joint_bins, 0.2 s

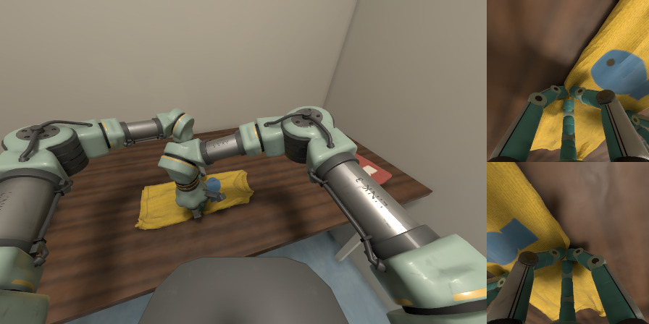R joints 99 -10 -104 88 -111 88 115, 419 153 817, 9 3 -100, -73 68 -5, 2, tips 0 -12 145, 4 2 146, -10 4 145. L joints 96 32 -104 80 -108 98 -86, 558 196 817, -8 -3 -100, -22 -98 4, 3, tips 0 11 145, 5 -4 147, -11 -4 145. Torso joints 247. Base. Head 0 40. Camera 110 2 1292, 76 0 -65, 0 -100 0

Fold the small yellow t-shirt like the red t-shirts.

128 128 128 127 128 128 127 69 128 128 128 128 128 128 128 128 128 128 129 128 130 128 128 129 69 128 129 128 128 128 128 128 128 129 128 128 128 128 128 128
